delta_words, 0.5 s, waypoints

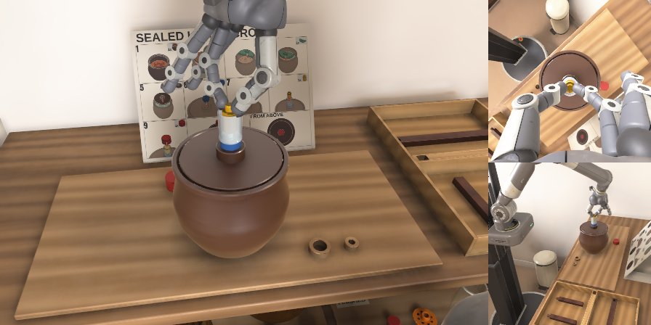R -19 291 536, -19 94 -29, -81 2 59, 9, tips 0 -17 175, 30 100 175, 0 16 177, -30 104 173. Base. Camera 1444, 0 61 79, 100 0 0

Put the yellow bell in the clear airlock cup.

R down 1 tipleft 1 open 16t500491500i500510494m500509501r500508495 B500500500
